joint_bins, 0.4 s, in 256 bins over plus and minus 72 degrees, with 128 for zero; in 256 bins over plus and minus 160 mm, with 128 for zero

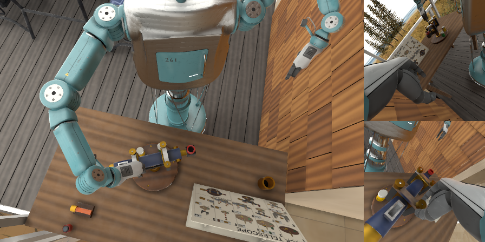R joints 84 38 -87 64 122 -78 -84, 516 -215 234, 0 0 -100, -24 97 0, 15, tips 15 25 125, 16 67 125, 6 44 74. L joints 66 140 -85 129 138 -49 -73, 172 460 305, 0 0 -100, -77 64 0, 33, tips 15 -14 124, 15 -80 125, 6 -44 74. Torso joints 403. Base. Camera 645 -72 1122, -34 6 -94, 10 99 2

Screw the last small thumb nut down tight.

128 129 127 129 129 130 129 0 128 134 127 128 124 127 128 128 127 128 128 128 128 128 128 128 89 128 128 128 128 128 128 128 128 128 129 128 128 128
